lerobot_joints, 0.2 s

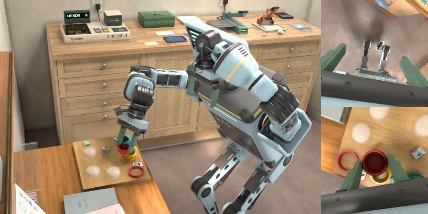R joints 137 18 -83 80 -101 85 50, 656 -49 91, 43 10 -90, 23 -97 0, 51. L joints 170 22 -83 82 130 -115 73, 421 97 308, 0 0 -100, 0 -100 0, 110. Torso joints 257. Camera 1266 950 934, -53 -69 -49, -81 59 5
{"right_j1.pos": 137.4, "right_j2.pos": 18.0, "right_j3.pos": -83.4, "right_j4.pos": 80.3, "right_j5.pos": -101.1, "right_j6.pos": 84.6, "right_j7.pos": 49.6, "right_grip.pos": 46, "left_j1.pos": 169.6, "left_j2.pos": 21.8, "left_j3.pos": -82.8, "left_j4.pos": 82.2, "left_j5.pos": 130.5, "left_j6.pos": -115.2, "left_j7.pos": 72.7, "left_grip.pos": 100, "t1.pos": 257.4}

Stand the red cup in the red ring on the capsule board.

{"right_j1.pos": 136.6, "right_j2.pos": 11.3, "right_j3.pos": -83.8, "right_j4.pos": 75.7, "right_j5.pos": -102.1, "right_j6.pos": 83.3, "right_j7.pos": 49.6, "right_grip.pos": 45, "left_j1.pos": 169.6, "left_j2.pos": 21.8, "left_j3.pos": -82.7, "left_j4.pos": 82.2, "left_j5.pos": 130.5, "left_j6.pos": -115.2, "left_j7.pos": 72.7, "left_grip.pos": 100, "t1.pos": 257.1}
